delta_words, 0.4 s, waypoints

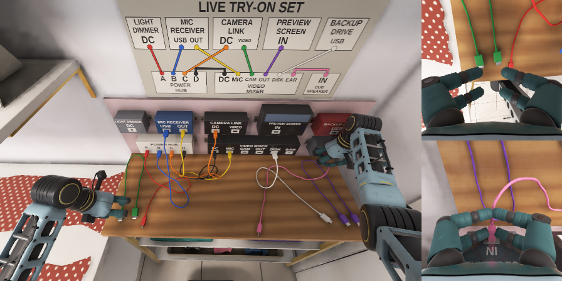R 456 602 409, 0 100 6, -100 0 1, 0, tips 19 -5 109, 19 7 109, -19 11 108, -19 -11 108. L -302 589 216, 16 97 17, 99 -16 -3, 24, tips 19 21 110, 19 -20 109, -19 -20 109, -19 20 109. Base. Head 0 49. Camera 671, 0 75 66, 100 0 0

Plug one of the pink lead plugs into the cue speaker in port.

R up 1 tipaway 1 open 16t500486500i500512500m500508501r500492501 L near 1 tipaway 0 close 1t500501499i500500500m500500500r500500500 B500500500
